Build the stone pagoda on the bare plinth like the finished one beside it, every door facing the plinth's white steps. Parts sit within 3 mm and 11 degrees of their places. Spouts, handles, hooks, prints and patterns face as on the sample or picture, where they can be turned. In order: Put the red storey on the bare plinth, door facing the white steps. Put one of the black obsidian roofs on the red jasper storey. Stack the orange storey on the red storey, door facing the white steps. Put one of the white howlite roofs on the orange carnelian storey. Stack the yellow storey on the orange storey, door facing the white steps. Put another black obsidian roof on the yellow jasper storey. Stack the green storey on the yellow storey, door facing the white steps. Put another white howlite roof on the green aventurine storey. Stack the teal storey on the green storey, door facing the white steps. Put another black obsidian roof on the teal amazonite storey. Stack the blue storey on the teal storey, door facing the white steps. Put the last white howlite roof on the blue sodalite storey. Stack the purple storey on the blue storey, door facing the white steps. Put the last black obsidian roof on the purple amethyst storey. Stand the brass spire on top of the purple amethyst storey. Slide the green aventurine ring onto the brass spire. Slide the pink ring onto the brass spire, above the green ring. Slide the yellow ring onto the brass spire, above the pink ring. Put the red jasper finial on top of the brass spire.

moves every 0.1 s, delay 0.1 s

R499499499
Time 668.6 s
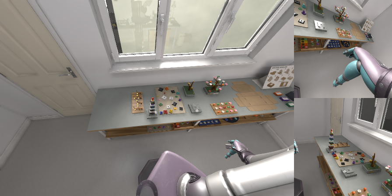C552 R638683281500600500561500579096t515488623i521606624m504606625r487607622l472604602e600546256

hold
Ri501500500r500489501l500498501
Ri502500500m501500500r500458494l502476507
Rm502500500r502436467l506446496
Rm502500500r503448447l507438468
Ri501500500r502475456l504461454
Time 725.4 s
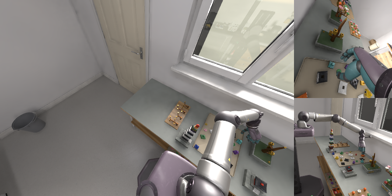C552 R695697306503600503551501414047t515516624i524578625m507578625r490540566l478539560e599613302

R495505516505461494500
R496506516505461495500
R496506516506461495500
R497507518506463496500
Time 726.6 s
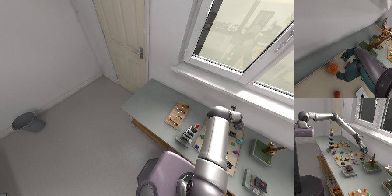C552 R690712338504599517596500473047t515516624i524578625m507578625r490540566l478539560e591613308

R497509509
hold
hold
hold
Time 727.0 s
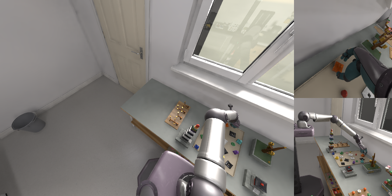C552 R689714341504598517596500473047t515516624i524578625m507578625r490540566l478539560e590616308

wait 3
R501499498
hold
hold
R500499499
hold
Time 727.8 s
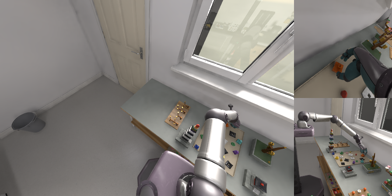C552 R690714341504598517596500473047t515516624i524578625m507578625r490540566l478539560e591617307

hold
hold
R500499499
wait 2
R500504499t500503500i500499500m500499500l501500499
R500510499500501500500t500507500i500497500m500497500r500500498l501500498
R500518499t500502500i500499500m500499500r500500499l501500500
R500523499t500506500i500496500m500497500r500500499l500500499
R500521499t500503500i500495500m500496500r500500501l500500501
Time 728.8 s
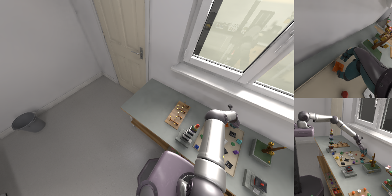C552 R690718341504598517596500472041t515520624i524576625m507576625r490540565l479539559e591621307

R500516499
Rt500498500i500495500m500496500
R500505498t500502500i500499500m499500500
Rt500510498i499496499m500497499r500500498l500500498
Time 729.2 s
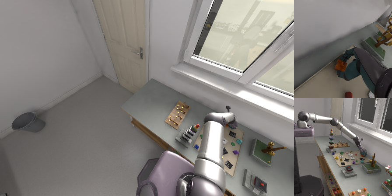C552 R690723341504598517596500472037t515520624i524572625m507573625r490540566l479539560e592625306

Rt501518496i499494498m500495498r500500497
Rt501520495i499492498m500493498l501500497
R500498499i499491498m500492498r500500497l501501497
R500494499r500500497
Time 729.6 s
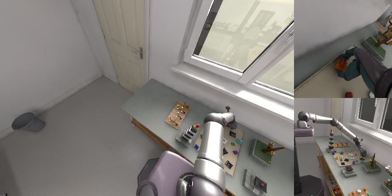C552 R690723341504598517596500472035t515523624i523572625m507572625r490540563l479539557e592625305

R500489499l500500498
R499479499t502517496r500500497l500500498
R499471499
R499471499r500501497l500501498
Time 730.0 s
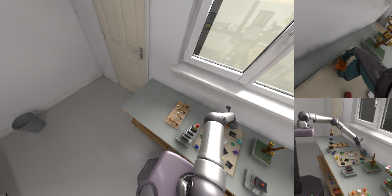C552 R690720341505598517596500472034t515523624i523572625m507572625r490540560l479540554e591620307

R500476499
R500486499
R500492499r500501498l500501498
hold
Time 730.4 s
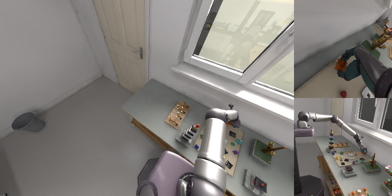C552 R690713341505598517596500472034t515523624i523572625m507572625r490541558l479541553e591616308

hold
Rr499501499
hold
R500497498
R499492496
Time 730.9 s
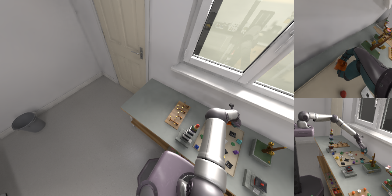C552 R690712341504598517596500472034t515523624i523572625m507572625r490542556l478542551e590615308

R499485491500499500500
R498479483500496500500
R499477476500488500500
R498479472500479500500
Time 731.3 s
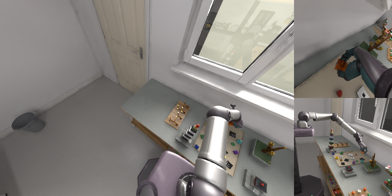C552 R690708338504598517597500474034t515523624i523572625m507572625r490542556l478542551e590610308

R498482472500470500500
R497484473500466500500
R497484474500464500500
R497484475501463500500
